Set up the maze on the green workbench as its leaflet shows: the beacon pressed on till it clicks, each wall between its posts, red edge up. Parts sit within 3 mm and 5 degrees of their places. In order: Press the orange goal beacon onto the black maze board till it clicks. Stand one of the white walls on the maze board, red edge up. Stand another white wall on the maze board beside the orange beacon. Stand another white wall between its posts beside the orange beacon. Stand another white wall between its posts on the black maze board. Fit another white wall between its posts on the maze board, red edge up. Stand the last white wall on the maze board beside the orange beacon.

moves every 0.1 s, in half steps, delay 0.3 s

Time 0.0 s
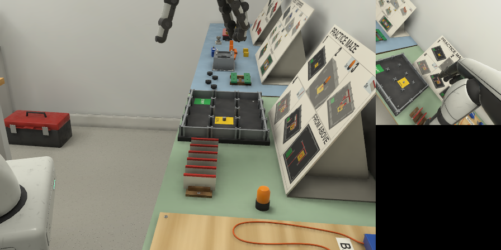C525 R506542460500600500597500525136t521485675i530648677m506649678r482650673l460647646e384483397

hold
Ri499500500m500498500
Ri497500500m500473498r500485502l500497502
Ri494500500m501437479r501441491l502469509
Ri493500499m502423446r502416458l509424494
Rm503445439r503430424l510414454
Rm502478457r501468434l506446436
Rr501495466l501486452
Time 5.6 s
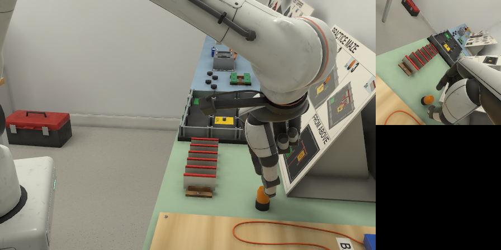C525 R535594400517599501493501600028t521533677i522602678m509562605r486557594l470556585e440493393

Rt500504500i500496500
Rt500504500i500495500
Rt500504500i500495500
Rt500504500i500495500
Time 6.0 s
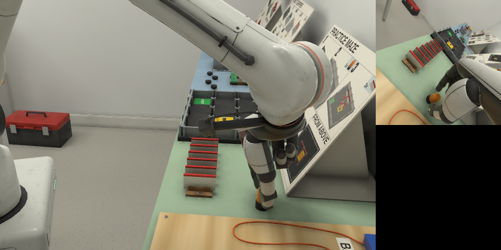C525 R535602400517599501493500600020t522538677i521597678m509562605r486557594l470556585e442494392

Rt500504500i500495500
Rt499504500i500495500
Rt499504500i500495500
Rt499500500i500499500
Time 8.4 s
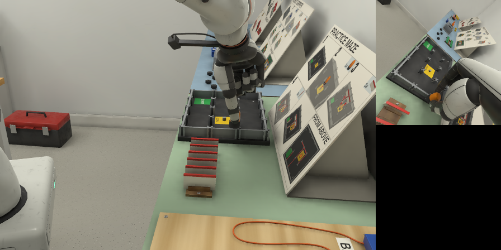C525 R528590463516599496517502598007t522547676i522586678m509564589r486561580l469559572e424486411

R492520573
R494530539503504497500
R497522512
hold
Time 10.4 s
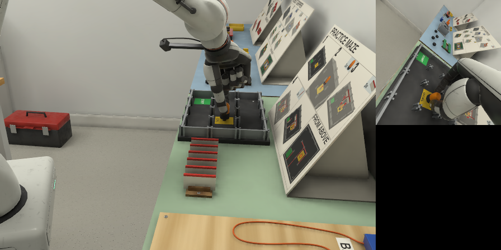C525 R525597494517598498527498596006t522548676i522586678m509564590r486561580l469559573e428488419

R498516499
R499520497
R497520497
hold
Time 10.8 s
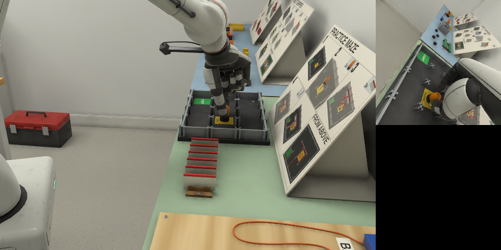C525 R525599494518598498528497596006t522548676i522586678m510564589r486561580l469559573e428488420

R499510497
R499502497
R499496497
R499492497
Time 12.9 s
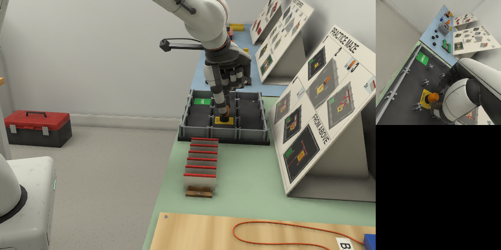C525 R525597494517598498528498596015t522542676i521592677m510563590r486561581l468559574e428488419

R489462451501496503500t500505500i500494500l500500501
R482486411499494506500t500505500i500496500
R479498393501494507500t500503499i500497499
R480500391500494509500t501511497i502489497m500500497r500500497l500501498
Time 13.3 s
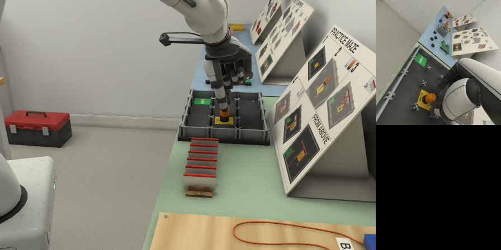C525 R525592493518598498527497596010t521544677i522588678m509561605r486557594l470555585e426487418

R479500393499494508500t500502500i500498500m500501500r500500499l501500500
R478500390498494510500t501507498i501493498m500500498r500500498l501500498
R479500393498494510500t501510497i502490497m500500495r500500496l501501496
R479502393498494510500t499497501i499504501m500500501r500500501l500500501
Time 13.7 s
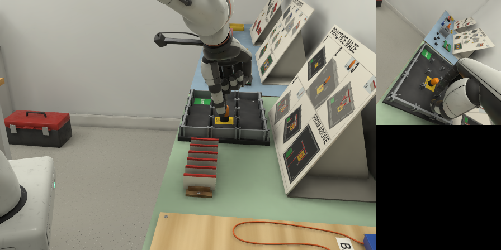C525 R521590473514599500523497597001t522550676i523582677m509562605r486557593l470555584e420485411

R480500391499492508500r500500503
R479500393497492507500t499493502m500500503r500500503l500500503
R479502394496494509500m500500501r500500501l500500501
R479502393498494510500
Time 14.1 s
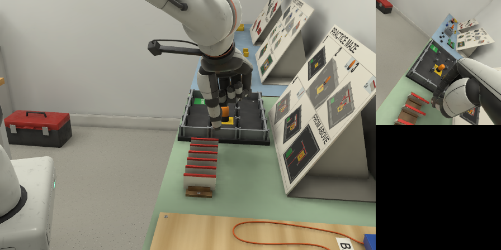C525 R517590450509600501518498598000t522556674i524575676m509562601r486557590l470556581e417484406

R480502391498494510500
R480504402498494510500
R485516426496494509500
R492528459
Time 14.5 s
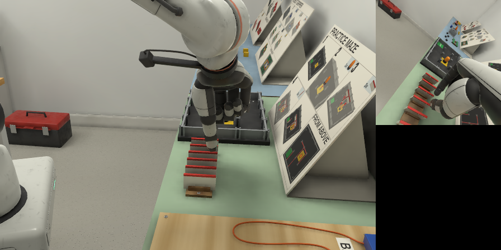C525 R513590430506600501514498599001t521550676i522583678m509562605r486557593l470556584e417484402

R496522483
hold
hold
hold
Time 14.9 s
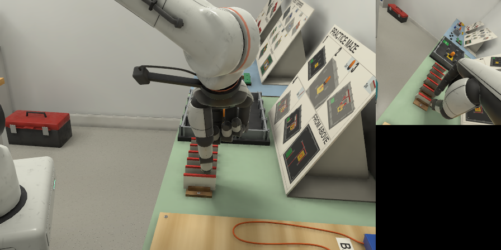C525 R509593412501600502510498599002t521549676i522583678m509562605r486557594l470555585e421485399

hold
hold
R498512499
R500524500
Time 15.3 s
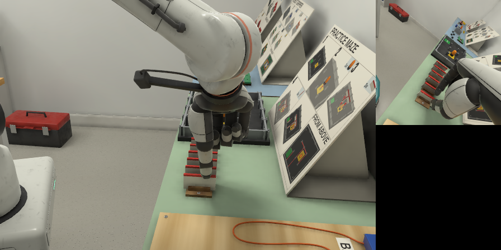C525 R509594410500600500510500600002t521549676i522583678m509562605r486557594l470555585e421485399

R500530500
R497524501
R496514500
R498504499
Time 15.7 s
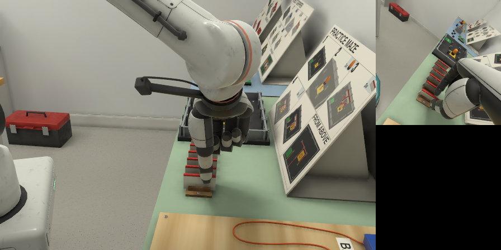C525 R509598410500600500510500600002t521549676i522583678m509562605r486557594l470555585e423485399

hold
hold
R499498502t500503500i500498500
Rt500505500i500496500
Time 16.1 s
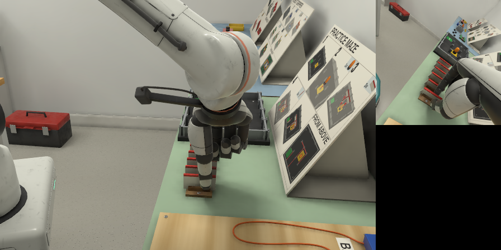C525 R509601411500600500510500600002t521549676i522583678m509562605r486557594l470555585e424486398

R500498504
Rt500504500i500495500
Rt500504500i500496500
R497494501t500501500i500499500
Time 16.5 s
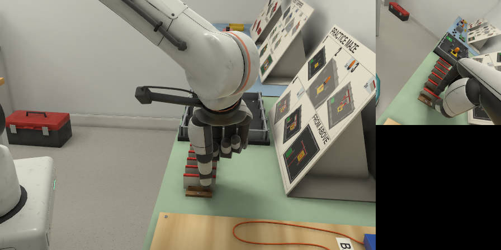C525 R509601411500600500510500600000t521553676i523580678m509562605r486557594l470555585e424486398

R497472501t501506498i501494498m500500499r500500499l501500499
R499446502500502500500t501512496i502487495m500499495r500500496l501501496
R501428503496512500500t502518493i503482492
R501430512489524500500i503482493m500500495r500500496l501501496
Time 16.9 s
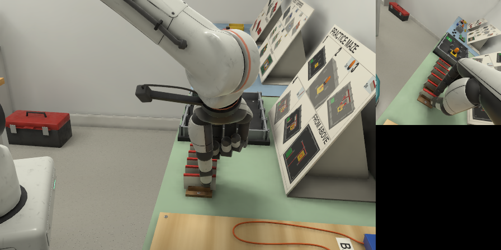C525 R509600411500600500510500600000t521555677i523579679m509562605r486557594l470555585e424486398

R506452536487530499500t502517494m500500495r500500496l501501497
R515476561487534501500r500500496l501501497
R520494574488534501500m500500496r500501496l500501497
R521498577489534500500m500500496r500501496l500500497
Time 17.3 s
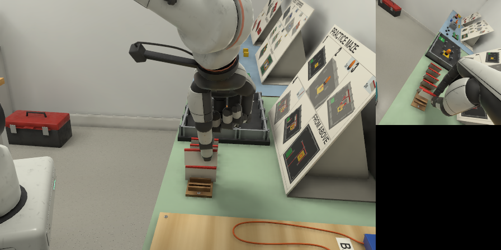C525 R510587412500600496519504598000t521556676i523577678m509561600r486557589l470556580e415483401

R520500579489536500500m500500496r500501496l500501497
R521498581492536499500m500500496r499501496l500501497
R522498584495536498500
R524500585495536498500m500501497r499502498l500501498
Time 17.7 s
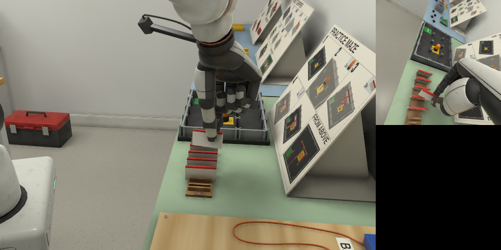C525 R513584426496599487543514589000t521556676i523577678m509562595r486558585l470558576e409482404

R523500582495536496500
R522500584498538495500m500502498r500502499
R522500584501536494500
R524500580501536494500
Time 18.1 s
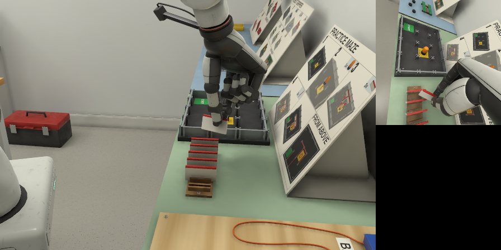C525 R519584446490598482568520570000t521556676i523577678m509563591r486559580l469559573e410483407

R521500581501536492500
R519500581500536489500
R519500581501536487500
R520500579501534487500
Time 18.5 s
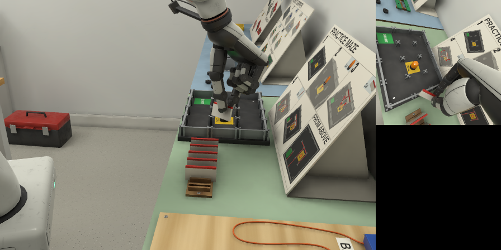C525 R523584464488598484586519548000t521556676i523577678m509564589r486560580l469559572e415484411

R519500581502534486500
R518500578500534485500
R519500576500534485500
R517502575500534485500
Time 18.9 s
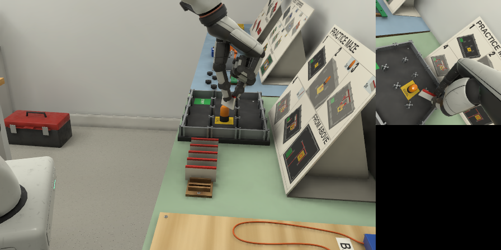C525 R528584482491599488597511523000t521556676i523577678m509564589r486560580l469559572e421486419

R515502574499532482500
R514506567496530483500
R511518549497522488500
R507530525498510495500
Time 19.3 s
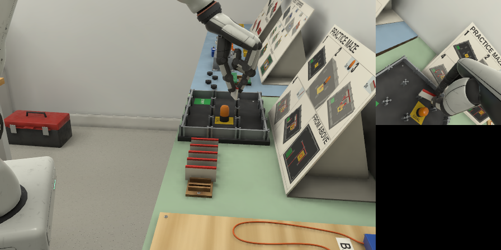C525 R533584499499599489600500497000t521556676i523577678m509564589r486560580l469559572e427491430

R501522507
hold
hold
hold
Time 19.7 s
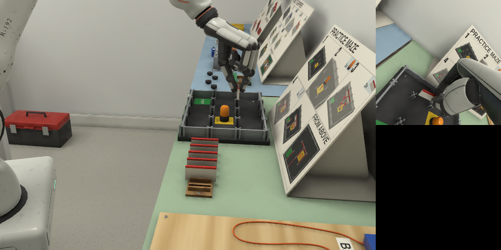C525 R535589508505599487598493484000t521556676i523577678m509564589r486560580l469559572e432497442

R497504497503500497500
R497508497506502496500
R496510498
R499510497501500498500
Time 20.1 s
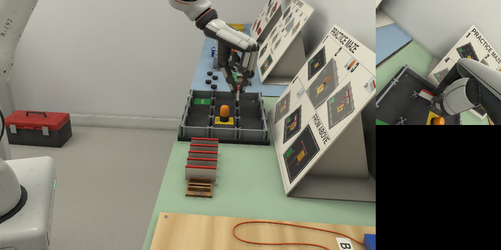C525 R535589508505599488598493484000t521556676i523577678m509564589r486560580l469559572e433498442

R499510497501500498500
R498508499
hold
R497502501
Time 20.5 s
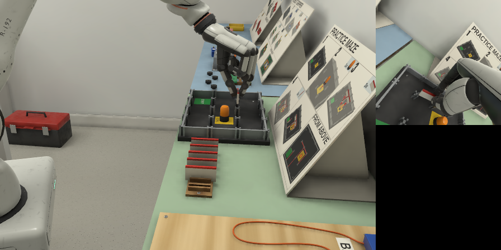C525 R535592508507599490598491483000t521556676i523577678m509564589r486560580l469559572e432497442

R499504497507500499500
R499506493512500499500
R498510490513500499500
R498516490514500498500
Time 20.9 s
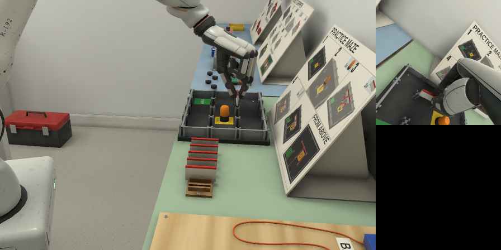C525 R535593508507599490598491483000t521556676i523577678m509564589r486560580l469559572e432497442

R500520491512500499500
R499518493512500499500
R498512495
R497506497
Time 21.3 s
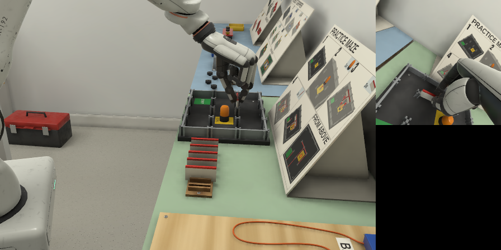C525 R535596508508600499598492482000t521556676i523577678m509564589r486560580l469559572e431495439

R499502497
R499500497
hold
hold
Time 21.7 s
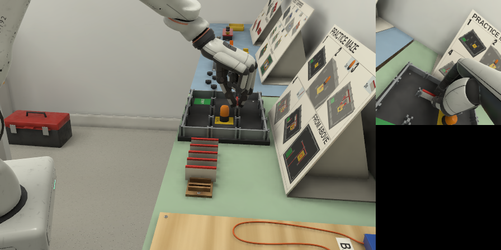C525 R535599507509600504598492482000t521556676i523577678m509564589r486560580l469559572e431495438

R499498497t502509497i502491497
R499496497t500499500i500499500
Ri500501500
Rt500499500i500501500
Rt500499500i500502500
Rt500498500i499503500
Rt500497499i499504499
R498482499500498500500t500498500m500499502r500499501l500499501
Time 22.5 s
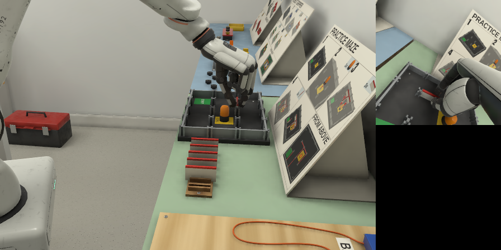C525 R535599507509600504598492482000t521554676i523579678m509564589r486560580l469559572e431495438

R498458499500496500500t500498500m500497505r500499502l501497504
R494450484500488500500i500502501m500496508r500498509l501497508
R490466458497474501500t501498501m500499509r500500507l500499506
R484482438497464501500m500500506r500499504l500499503
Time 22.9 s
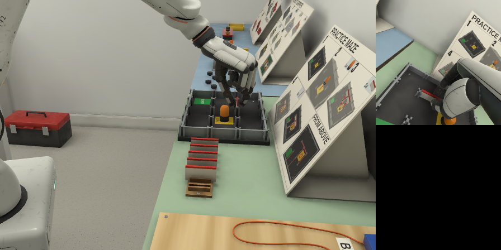C525 R535597507509600504598492483000t521551676i523582677m509564590r486560581l469559573e431494437

R479490428499462502500m500499505r500500503l500500502
R479496423499462502500m500500503l501500502
R481498424499462502500m499500503r500500503l501500502
R480498430499466502500m499501503r500500503l501500502
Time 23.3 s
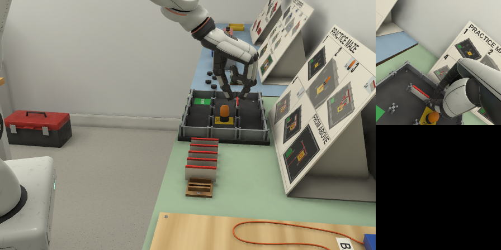C525 R532591498507600504600492503002t522549677i523584678m509561600r486558588l469556580e425489428

R483498444499472502500l500500502
R487498451499476502500m500501502r500499502l500500502
R490498454499478502500r500499502
R489498456499478502500
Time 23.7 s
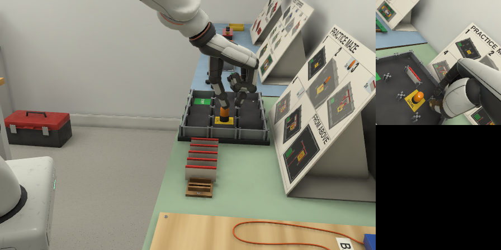C525 R529590485506600504596493527002t522549677i523584678m509561603r486558591l470556582e417485416

R487500455499478502500
R487500455499478502500
R487498455499478502500
R486498452499476502500
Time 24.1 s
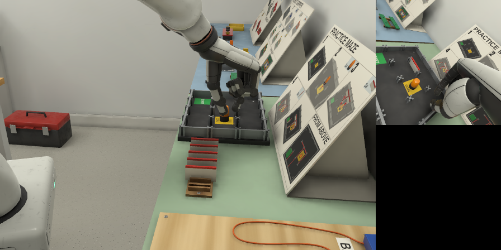C525 R526590474505600504589494545002t522549677i523584678m509562605r486557594l469556584e413483411

R486498448499474502500
R485500441497470503500
R481500433497464503500
R479498428499462502500
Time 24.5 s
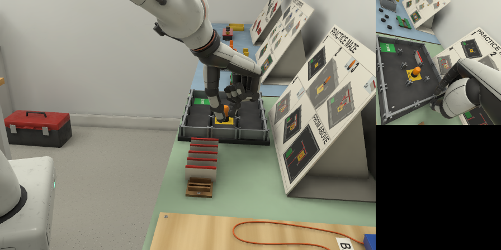C525 R524590465504600504581494558002t522549677i523584678m509562605r486557594l469556584e410483408

R480500426499462502500
R479500423497460503500
R479500423496460505500
R479502423496462505500
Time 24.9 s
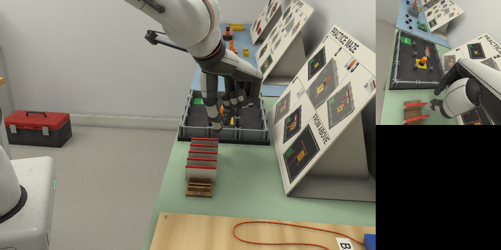C525 R520590452503600504564495577002t522549677i523584678m509562605r486557594l469556584e409483406

R480502426496462505500
R480502426496462505500
R479504428495462507500
R482512442495470507500
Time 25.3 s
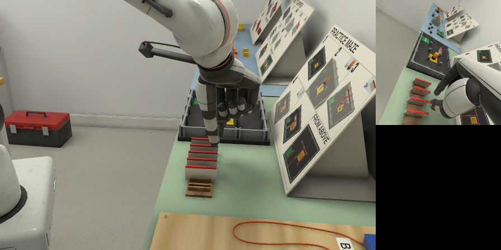C525 R516590435503600503539496592002t522549677i523584678m509562605r486557594l469556584e413483404

R488526462496480505500
R493526482
R497512492
hold
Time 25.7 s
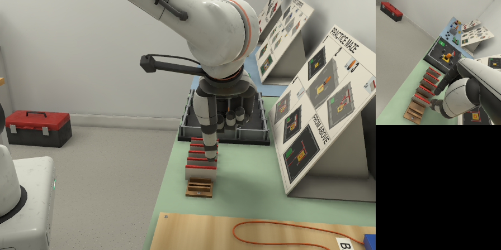C525 R512591421501600502514498599002t522549677i523583678m509562605r486557594l469556584e419484401

hold
hold
hold
R498500499500498500500
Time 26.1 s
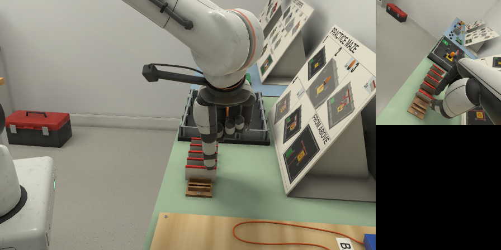C525 R511594418500600501511499599002t522549677i523583678m509562605r486557594l469556584e422485400

R497500501
hold
hold
R498500499
R498512499
